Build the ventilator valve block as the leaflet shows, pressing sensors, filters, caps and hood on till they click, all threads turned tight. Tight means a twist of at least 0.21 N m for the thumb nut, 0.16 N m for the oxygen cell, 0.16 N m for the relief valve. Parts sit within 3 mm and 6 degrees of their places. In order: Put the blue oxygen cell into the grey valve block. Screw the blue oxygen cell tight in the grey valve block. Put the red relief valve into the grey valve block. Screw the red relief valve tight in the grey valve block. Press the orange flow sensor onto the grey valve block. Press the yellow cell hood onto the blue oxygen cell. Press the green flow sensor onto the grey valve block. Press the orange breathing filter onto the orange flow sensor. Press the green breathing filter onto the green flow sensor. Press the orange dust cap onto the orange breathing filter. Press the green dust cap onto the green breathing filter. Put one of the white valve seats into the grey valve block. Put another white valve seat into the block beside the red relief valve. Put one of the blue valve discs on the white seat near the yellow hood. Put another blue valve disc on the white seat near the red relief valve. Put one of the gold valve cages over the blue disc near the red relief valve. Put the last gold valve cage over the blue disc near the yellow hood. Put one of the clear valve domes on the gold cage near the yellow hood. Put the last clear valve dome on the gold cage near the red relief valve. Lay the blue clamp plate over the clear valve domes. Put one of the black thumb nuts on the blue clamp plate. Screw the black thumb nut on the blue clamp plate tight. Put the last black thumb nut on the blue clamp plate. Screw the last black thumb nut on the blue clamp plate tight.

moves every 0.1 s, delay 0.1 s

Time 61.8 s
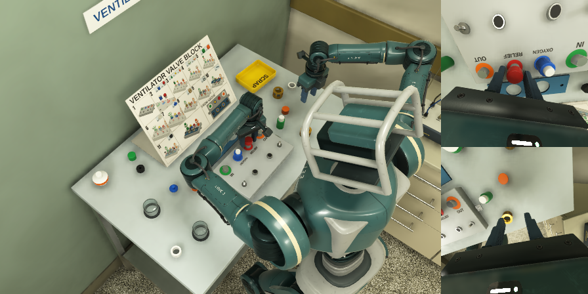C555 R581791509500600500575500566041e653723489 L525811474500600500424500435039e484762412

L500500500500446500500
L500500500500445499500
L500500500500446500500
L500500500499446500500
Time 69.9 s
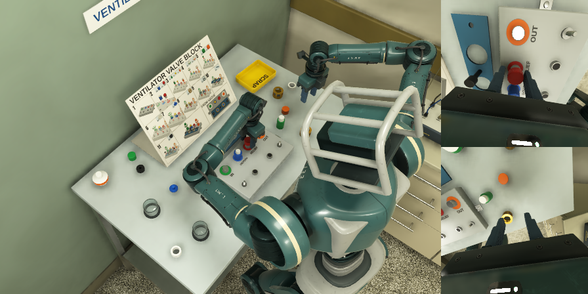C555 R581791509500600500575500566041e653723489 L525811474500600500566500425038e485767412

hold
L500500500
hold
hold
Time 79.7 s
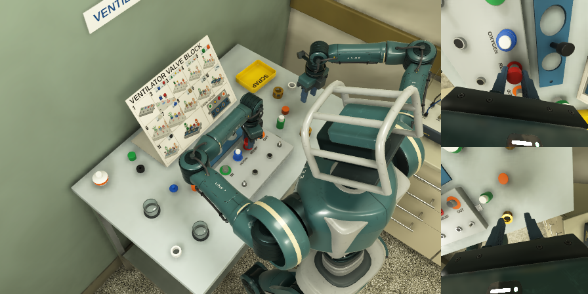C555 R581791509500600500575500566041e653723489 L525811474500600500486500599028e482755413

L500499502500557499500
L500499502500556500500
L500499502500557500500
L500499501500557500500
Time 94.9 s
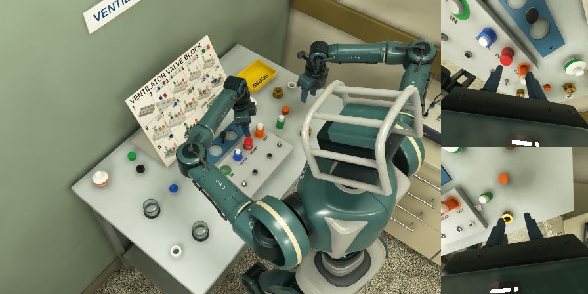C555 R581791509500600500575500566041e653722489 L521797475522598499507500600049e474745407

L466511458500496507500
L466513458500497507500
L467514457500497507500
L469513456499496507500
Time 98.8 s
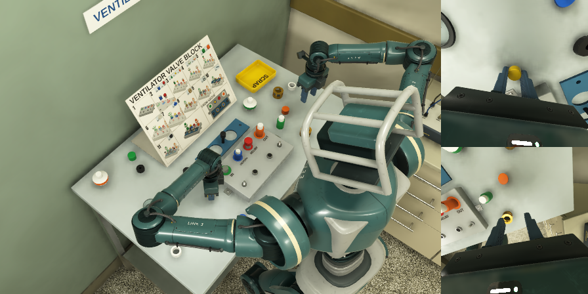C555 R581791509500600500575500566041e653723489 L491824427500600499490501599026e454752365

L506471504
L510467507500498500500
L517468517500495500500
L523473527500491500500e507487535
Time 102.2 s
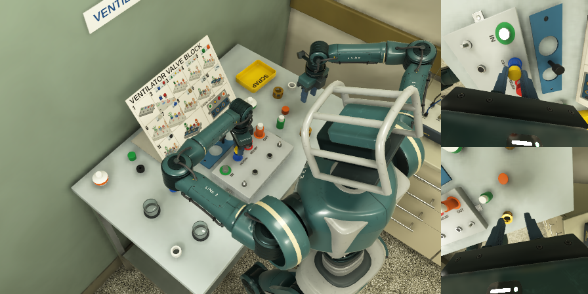C555 R581791509500600500575500566041e653723489 L515806462500600499464501593026e471746403

L500505500
L500505500
hold
L500500500
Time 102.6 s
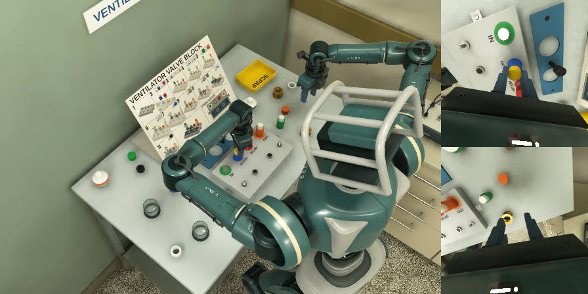C555 R581791509500600500575500566041e653723489 L515807462500600499464501593026e471747403

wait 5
L500505500
L500509499
L500513499
L500515499
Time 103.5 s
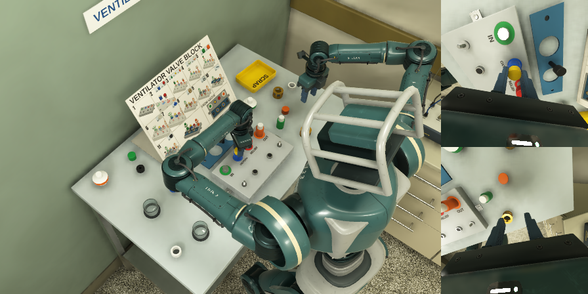C555 R581791509500600500575500566041e653723489 L515807462499600500464500593026e471747403

L500515499
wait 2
L500509499
L500503499
L500500499
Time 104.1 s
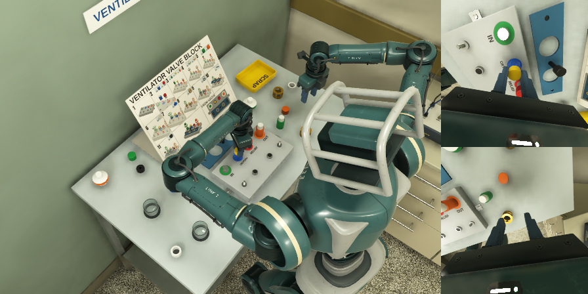C555 R581791509500600500575500566041e653723489 L515807462500600499464500593026e471747403

L500497500
hold
hold
L500500500
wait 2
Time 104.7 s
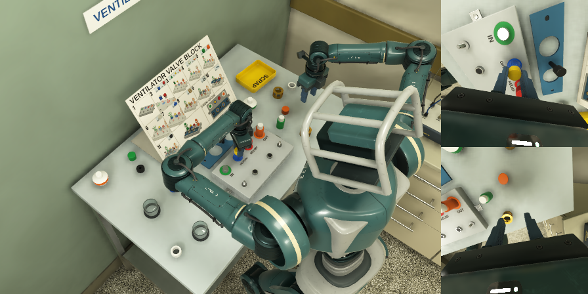C555 R581791509500600500575500566041e653723489 L515807462500600499464501593026e471747403

hold
L500500500500500500513
hold
hold
hold
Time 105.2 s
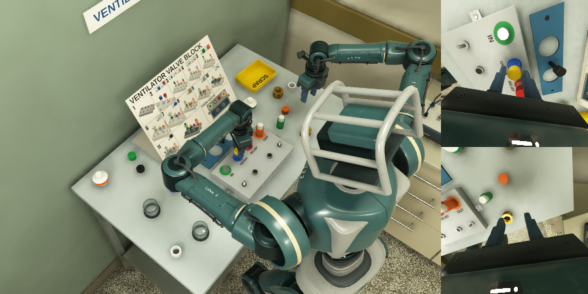C555 R581791509500600500575500566041e653723489 L515807462500600499464501593039e471747403

R500500500500500500511 L500499499
R495500500499499499500 L500491499
R488500501498497499500 L498481498
R480506499498495499500 L490479491499496501500
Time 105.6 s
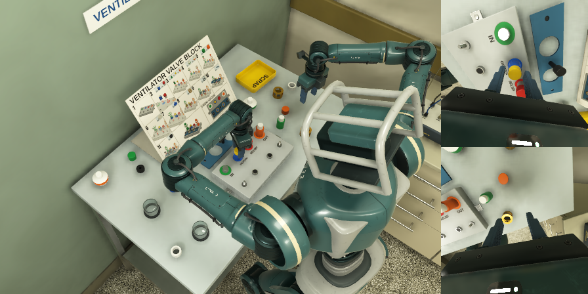C555 R579791510501600499574500567052e650722490 L515803461500600499464501593039e470745402

R475513496499494499500 L480484481499492501500
R472519490501493500500 L470492472499489502500
R470520487502493502500 L464497467499487502500
R471519486502494502500 L461500464499486502500
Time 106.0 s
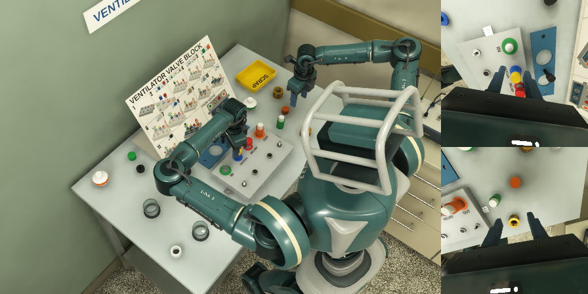C555 R569797507502600499568500573052e639723494 L506799453498600498454501589039e463742391

R475516489501495502500 L460501465499487502500
R481515493501496501500 L458501468499489501500
R488513497 L457499471500491500500
R494509499 L455495474501494499500
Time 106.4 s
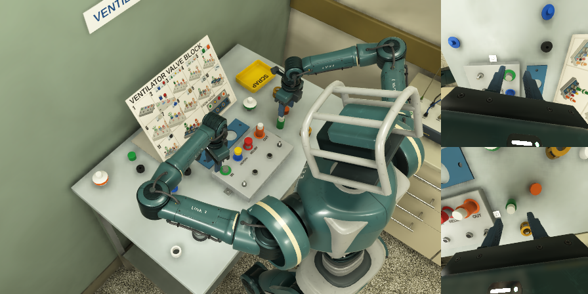C555 R560804503500600501563499577052e631725495 L487799438497600497438500578039e455743372

L454492476501497499500
L454489478501499499500
R500500501 L454488477501499499500
L455488476501498499500e500494465
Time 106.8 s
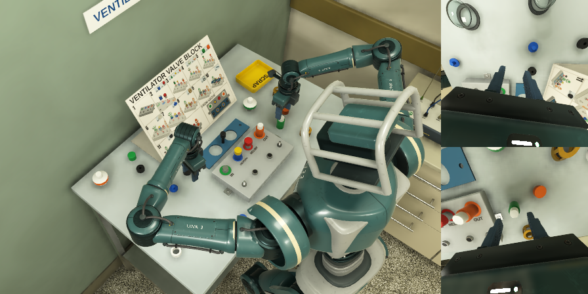C555 R559805503500600501563500577052e630725496 L468795428499600499435500576039e453742355

R500500500 L456488474
L457489472500498500500
L459490472500498500500
L464494474500498500500
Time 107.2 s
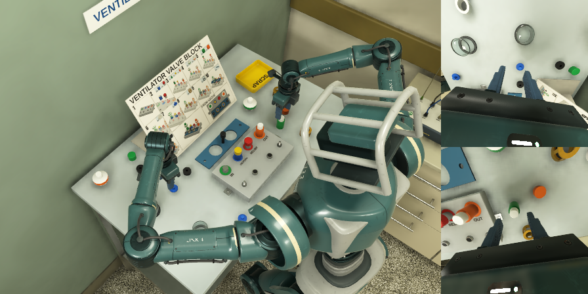C555 R559805503500600501563500577052e630726496 L450790417500600500433500574039e454741342

L469496477500498500500
L476500481
L483502486499499500500
L490503492
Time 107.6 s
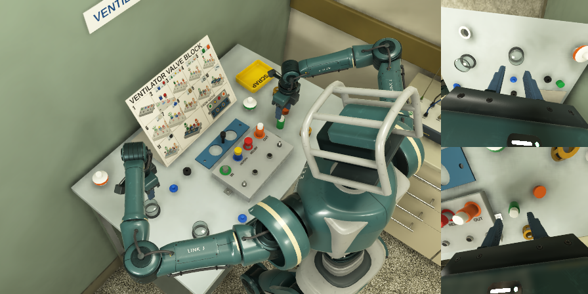C555 R559805503500600501563500577052e630725496 L440790408501600500431500573039e455741336

L496501497
hold
hold
R499507500499500500500e496499500
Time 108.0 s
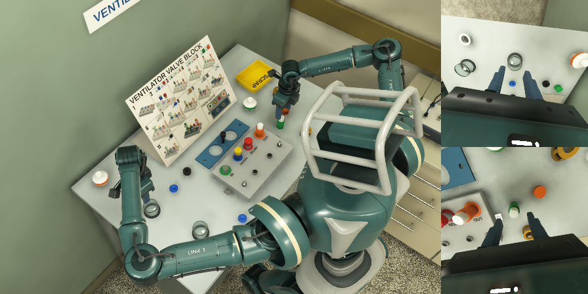C555 R559805503500600501563500577052e630725496 L439790408501600500431501573039e455741335

R498515499e494503501
R499521499
R500524500
R500525500500499500500
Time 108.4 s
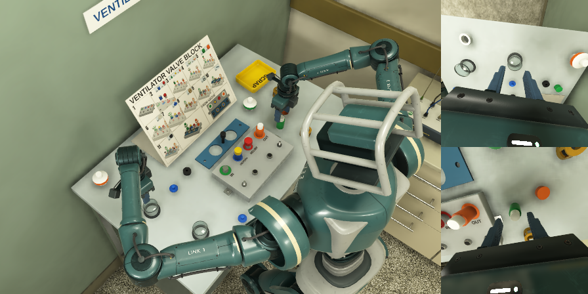C555 R559812503500600500563500577052e628728496 L439790408500600500431500573039e455741335

R500523500
R500518500500500500500
R500513501
R500507500
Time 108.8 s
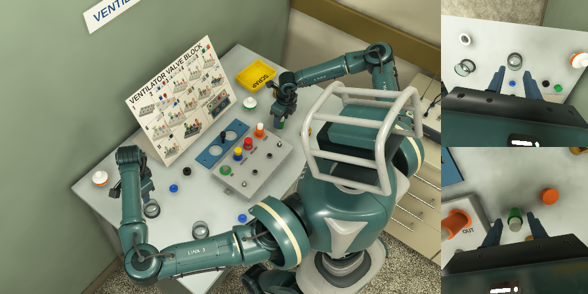C555 R559821503500600500563500578052e626732497 L439790408500600500431500573039e455741335

R500503500
hold
R500500500500500500466
hold
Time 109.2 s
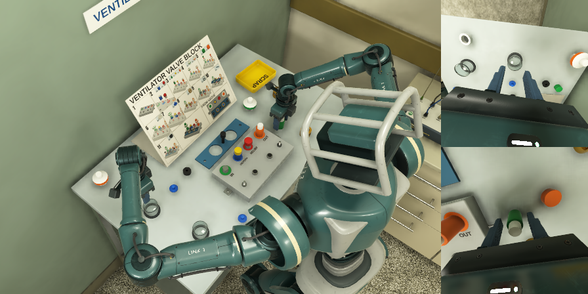C555 R559822503500600500563500578052e626732497 L439790408500600500431500573039e455741335

hold
hold
hold
hold
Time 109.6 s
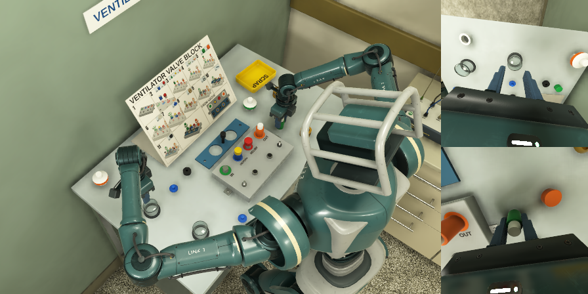C555 R559822503500600500563500578029e626732497 L439790408500600500431500573039e455741335

hold
hold
R502490498
R503479495
R503469488500499500500
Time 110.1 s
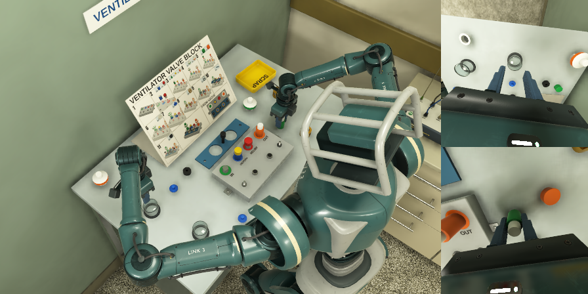C555 R559818502500600500563500578028e628730497 L439790408500600500431500573039e455741336

R500465479500498501500
R492466468501496502500e500478495
R484470460502494502500
R475478455501492501500
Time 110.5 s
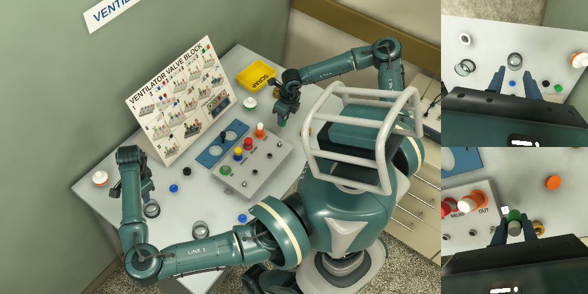C555 R556804490498600501559500581028e628722495 L439790408500600500431500573039e455741335

R470484454500491501500
R467491454500489500500
R466495454500487500500
R464500455499486498500
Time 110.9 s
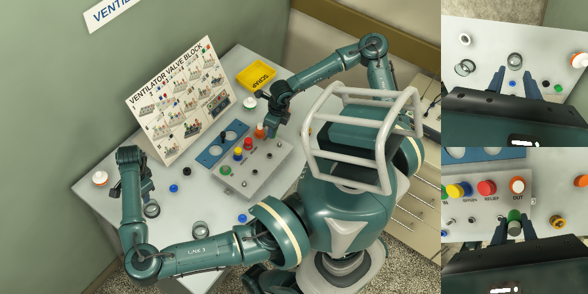C555 R542799468498600501543500590028e612719493 L439790408500600500431500573039e455741336

R463501457498484497500e447500486
R461500459498484497500
R458497463499485497500
R455494469500488499500
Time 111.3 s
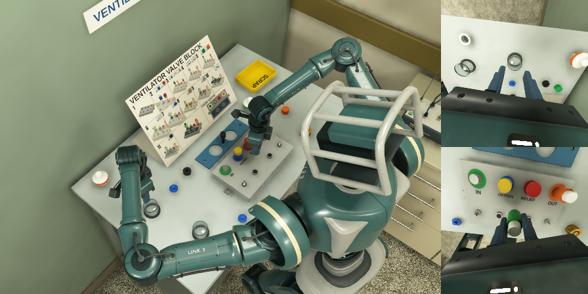C555 R527799453502600500525500597028e590720486 L439790408500600500431500573039e455741336

R452494476500491501500
R456503485500495502500
R463514494500498502500
R474519500
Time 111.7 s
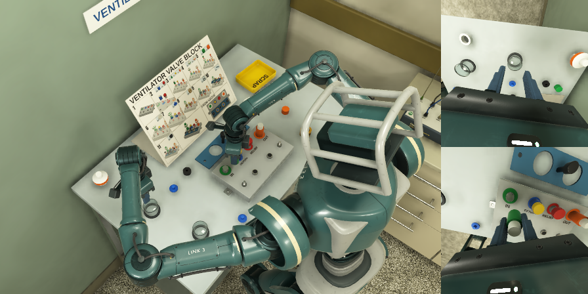C555 R509800446501600500516500599028e574724477 L439790408500600500431500573039e455741335

R483517502
R491510502
hold
hold
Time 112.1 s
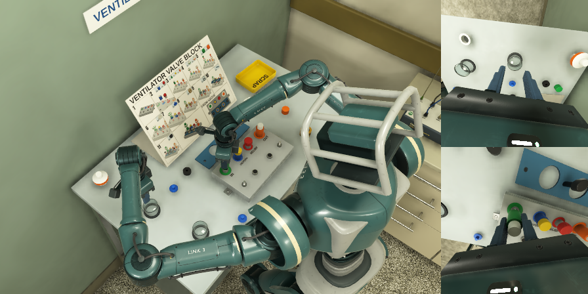C555 R504805447500600500516500599028e571728475 L439790408500600500431500573039e455741335

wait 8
R501501500
R501503500
R501505500
R501506500
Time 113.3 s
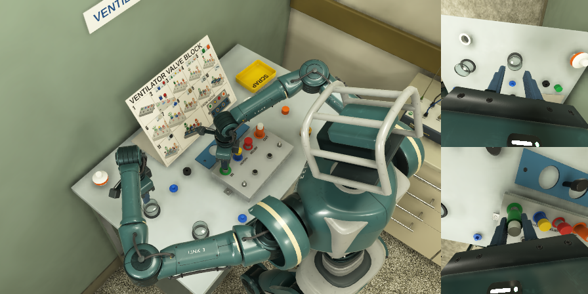C555 R505806447500600500516500599028e571729475 L439790408500600500431500573039e455741335

R501506500
R500506500
R500506500
R500506500
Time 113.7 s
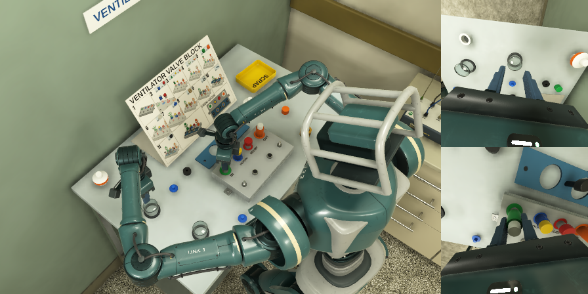C555 R505809447500600500516500599028e571730475 L439790408500600500431500573039e455741335

R500506500
R500506500
R500506500
R500506500
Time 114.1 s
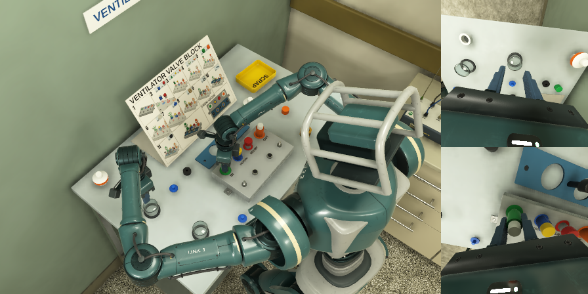C555 R505811447500600500516500599028e570731475 L439790408500600500431500573039e455741335

R500506500
R500505500
R500504500
hold
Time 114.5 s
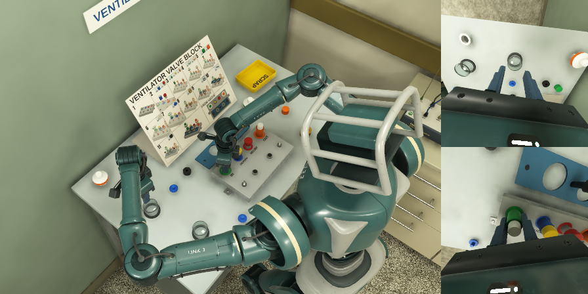C555 R505813447500600500516500599028e570732475 L439790408500600500431500573039e455741335

hold
R500506500
R500511500
R500514500
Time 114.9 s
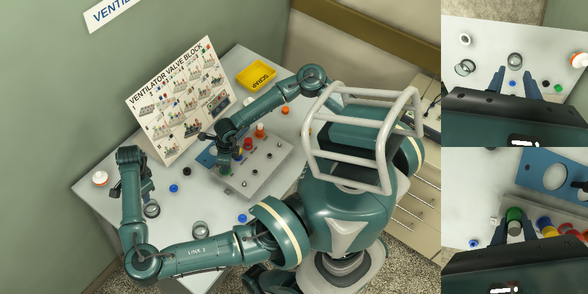C555 R505813447500600500516500599028e570733475 L439790408500600500431500573039e455741335

R500517500
R500517500499500500500
hold
hold
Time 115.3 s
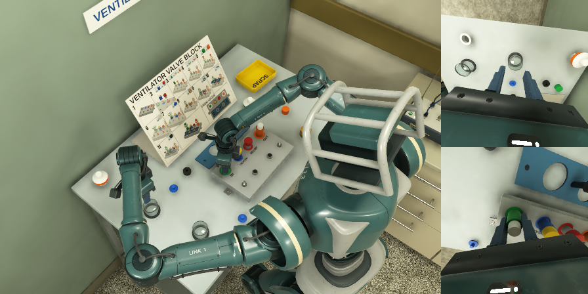C555 R505813447500600500516500599028e570733475 L439790407500600500431500573039e455741336

R500510500
R500504500
R500501500
R500498500
hold
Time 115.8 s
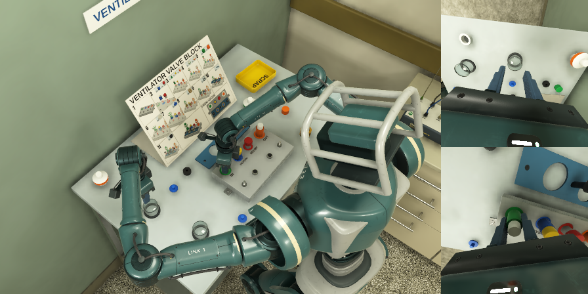C555 R505813447500600500516500599028e570733476 L439790408500600500431500573039e455741335

hold
R500500500
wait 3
R500500500500500500513
hold
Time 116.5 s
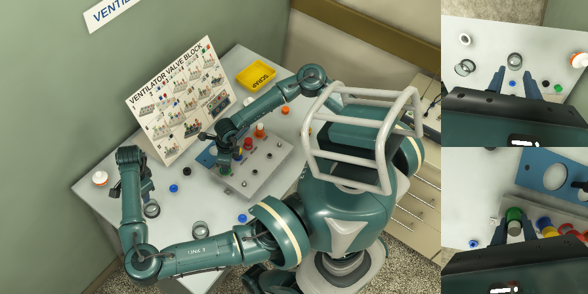C555 R505813447500600500516500599032e570733476 L439790408500600500431500573039e455741335

hold
hold
R500496500 L498498501501499500537
R500486500 L493493504501496500500
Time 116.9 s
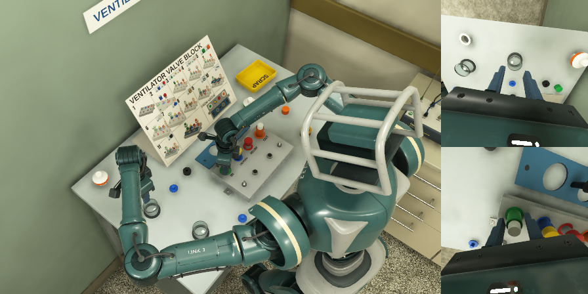C555 R505813447500600500516500599041e570732476 L438790408500600500431500572039e455741335

R501476500 L486490509502493499500
R503468502 L480492514502491498500
R510467508 L476495518503488497500
R522473519500501500500 L473499521505485496500
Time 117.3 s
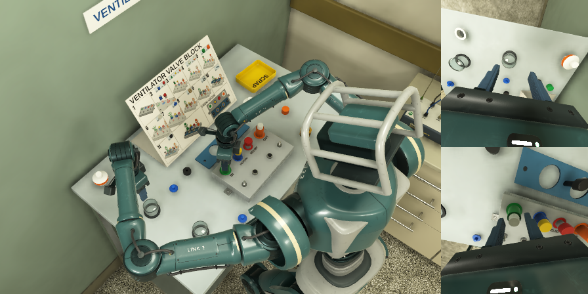C555 R506803447500600500516500599041e574726477 L432786412503600503424500565070e454740342

R534481527 L473503521507484496500
R540485531500502501500 L475506521508485496500
R541487531 L477508519509485496500
R542491530500501502500 L479511517510485496500
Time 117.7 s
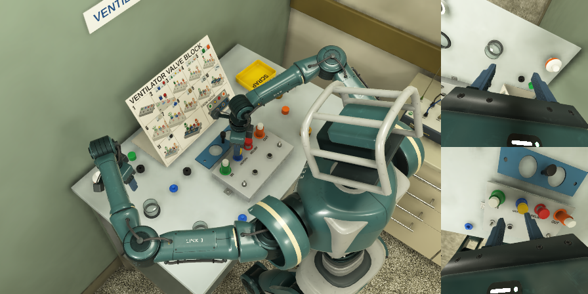C555 R522794460498600500518500598041e591720487 L420788422508598515410500544076e453742349

R543494531 L479513517510485497500
R542496531501500501500e550495513 L479514517510486497500
R542497532501499501500 L478513518511486498500
R541497533 L476513519511485498500
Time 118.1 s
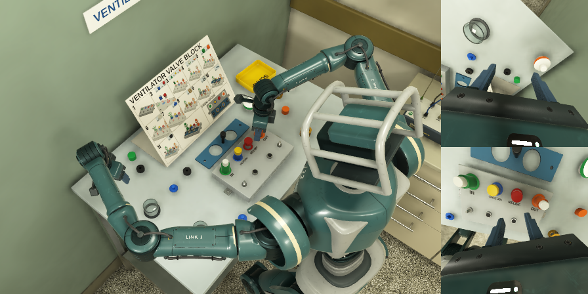C555 R537792471496600501518500598041e613719493 L412793428508595529404500527076e453746353

R540498536 L475512520510485499500
R537498538500499498500 L474512521509485499500
R536497539 L474511519508486500500
R536496539500499498500e537503497 L475510517507487500500
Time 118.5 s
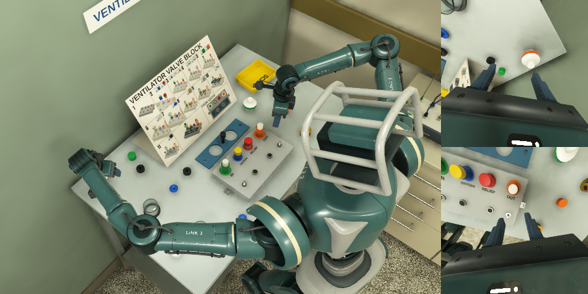C555 R553791486496600501517500599041e632722494 L402798437503590544400500505076e454749361

R536497538500499498500 L480509513505489501500
R536498537500500498500 L484510509504492501500
R535500534500500498500 L489510504502495501500
R533501527500500498500 L495505501501497500500
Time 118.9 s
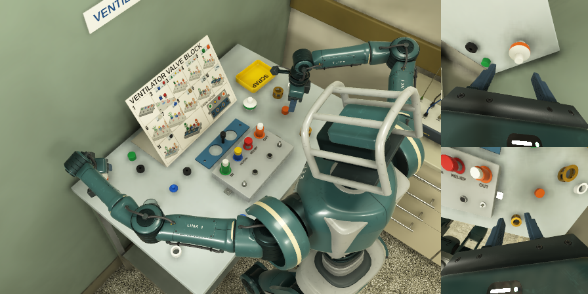C555 R570790504498600500516500599041e645724492 L393802442495587550400500491076e455752368

R529503520500500498500 L499501501
R524504511
R517505505 L500500500
R508503501
